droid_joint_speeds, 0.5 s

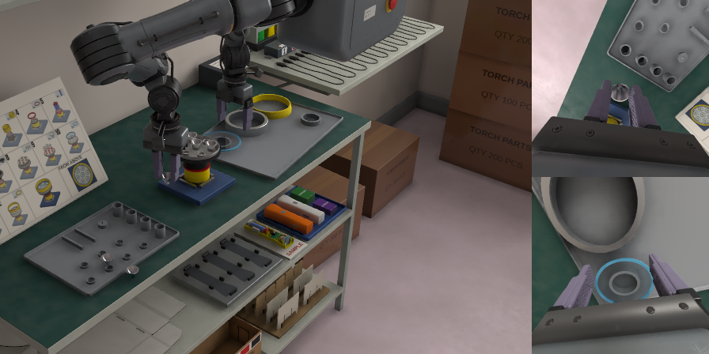R joints 76 26 -125 90 -49 -12 65, 410 -166 65, -1 0 -100, -100 2 1, 84. L joints 68 67 -109 128 -63 -30 75, 265 296 159, 0 1 -100, 94 34 1, 30. Torso joints 591. Base. Camera -791 1467 1125, 47 -71 -53, -82 -57 4

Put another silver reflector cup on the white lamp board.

[0.00, 0.00, 0.00, -0.01, 0.00, 0.00, 0.00, 0.11, 0.18, -0.82, -0.01, -0.08, -0.31, 0.10, 1.02, 0.71, 0.002, 0.000, 0.000, 0.000]
